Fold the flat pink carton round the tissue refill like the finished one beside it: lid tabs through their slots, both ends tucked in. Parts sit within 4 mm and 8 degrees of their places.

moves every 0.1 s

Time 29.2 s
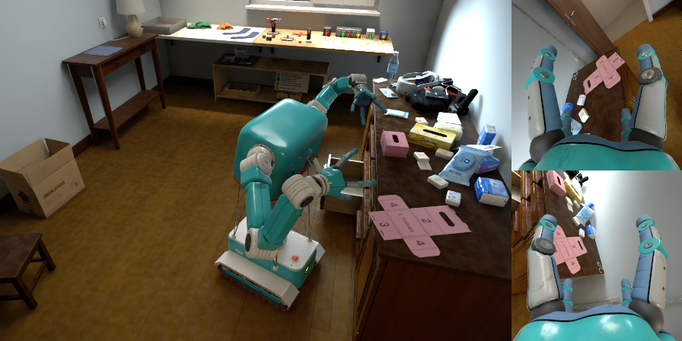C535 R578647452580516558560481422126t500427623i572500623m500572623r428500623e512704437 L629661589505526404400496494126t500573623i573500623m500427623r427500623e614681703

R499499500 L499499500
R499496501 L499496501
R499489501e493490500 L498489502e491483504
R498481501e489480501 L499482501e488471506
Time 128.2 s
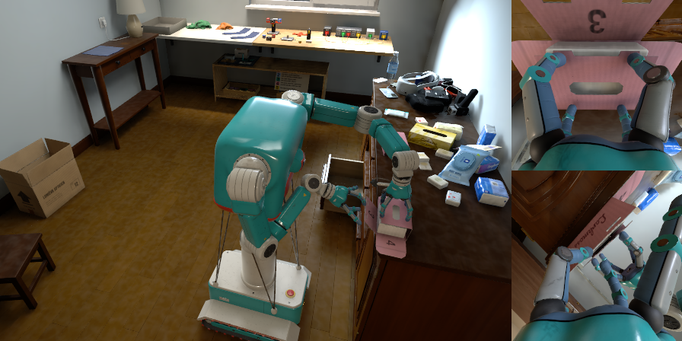C535 R606713496592539488537408488019t500483623i598500606m500515623r406500610e512730461 L637713488507600498455505589106t500560623i560500623m500441623r441500623e620657561

L501498499
L501499499
L502499499
hold
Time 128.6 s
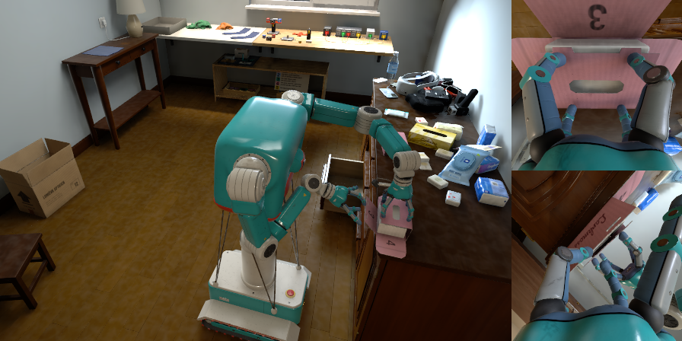C535 R606713496591539488537408488019t500483623i598500606m500515623r406500610e512730461 L638713488507600498455505589106t500560623i560500623m500441623r441500623e620657560

L501498500
L502498500
L502499499
L501499499
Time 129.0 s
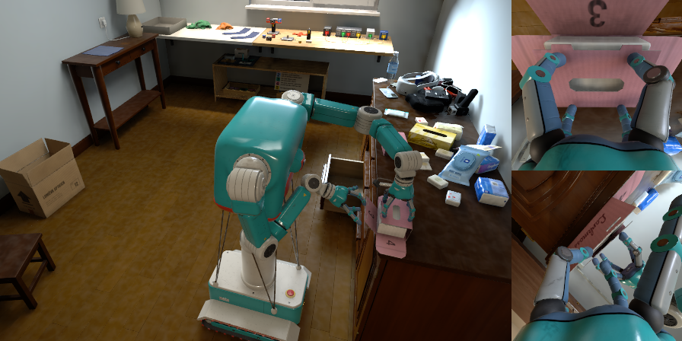C535 R606713496591539488537408488019t500483623i598500606m500515623r406500610e512730461 L638713487506600498455505589106t500560623i560500623m500441623r441500623e619657559

L501500500501500503500
R501500500 L500501500502500506500
R507506498 L500501500502500506500
R513511495 L500500500501500504500
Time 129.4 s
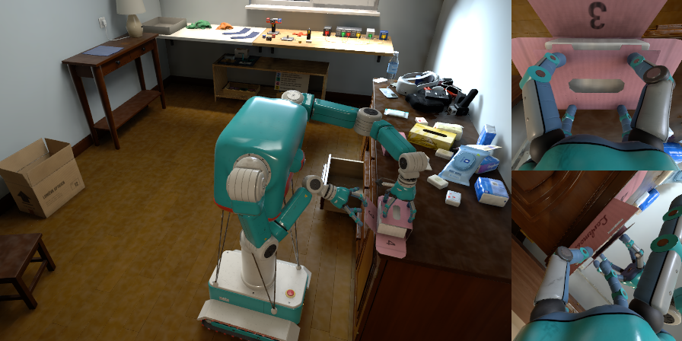C535 R609715495592538488537408488019t500483623i598500606m500515623r406500610e512730461 L639713487500600500455500589107t500560623i560500623m500440623r440500623e619657557

R516511494500499500500 L499501500
R516506494500499499500
R514498495500500497500 L498501501501500501500
R513491496500500495500
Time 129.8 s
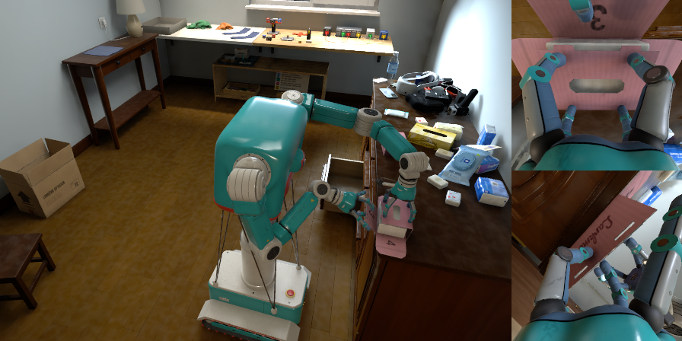C535 R615717493593536488535407489019t500483623i598500606m500515623r406500610e515730459 L638713487499600500454499589107t500560623i560500623m500440623r439500623e618657557

R512489496499500494500 L499501501m500501500
R511491496499500494500 L499501501500500501500r502500500
hold
R502498499
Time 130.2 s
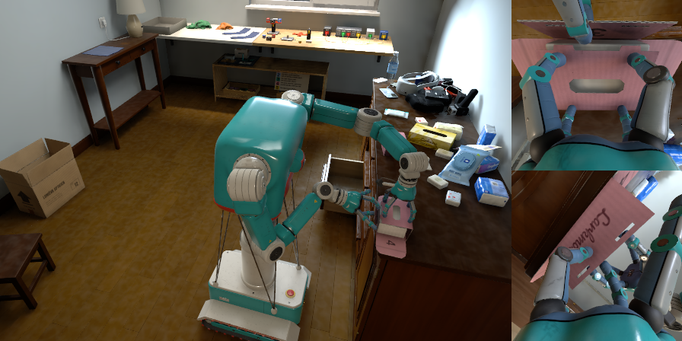C535 R619714492595530488529405489019t500483623i598500606m500515623r406500610e518730457 L638713487499600500454499589107t500560623i560500623m500439623r439500623e619657557

Rt500501501 Lr502500501
Lm500502500
Rt500502500 Lr503500501
hold
Rt500501498 Lt500496500i494500500m500505500r506500500
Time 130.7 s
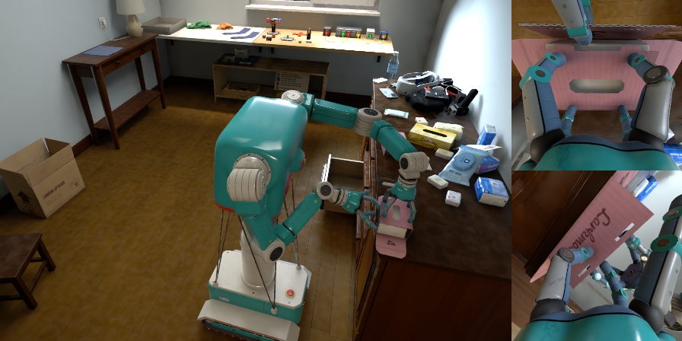C535 R619714492595530488529405489018t500484624i598500606m500515623r406500610e518730457 L638713487499600500454499589106t500560623i560500623m500440623r439500623e618657557

R497499501500500501500t500501498 L501501500t500495500m500506500
R495500502500500502500t500500498 Lr506500500
R495501502500500502500t500499499 L501501500500500502500r505500501
R495502502500500502500t500498500 L501500500t500498500
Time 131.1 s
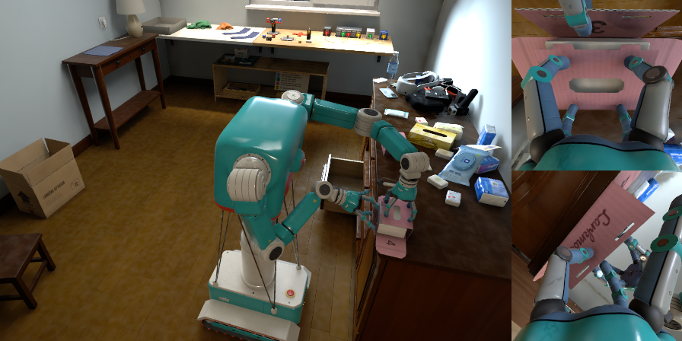C535 R618715492594532488531405489018t500484622i598500606m500515623r406500610e517730458 L639713487498600500454499589098t500555623i555500623m500444623r443500622e618657556

R495502502500500502500t500498502 Lt500501500i495500501m500505501r506500501
R496501502500500502500t500499502 L499501500500500500500t500492500i484500500m500516500r518500500
R496501501501500502500t500500501e500500498 L499501500499500498500t500484500i474500498m500526498r529500498
R496502501501500502500t500501500 L499500500499500496500t500499500i504500500m500497500r499500500
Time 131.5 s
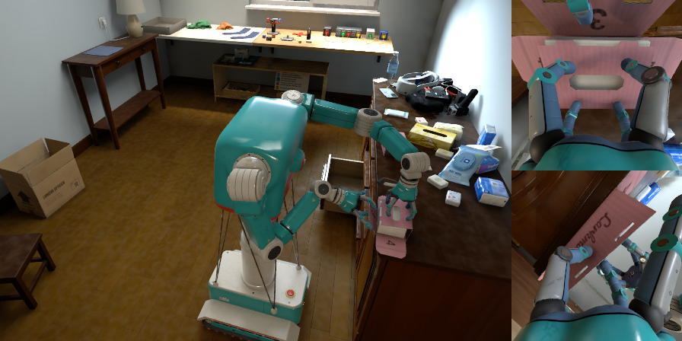C535 R616716493593535488534407489020t500482624i598500606m500515623r406500610e517730458 L640713487499600500454499589076t500548623i541500623m500458623r457500623e618657556

L498498500498500495500t500506500r489500500
L498497500498500495500m500483500r481500500
L499498501i508500500r491500500
Li503500500m500497500r498500500
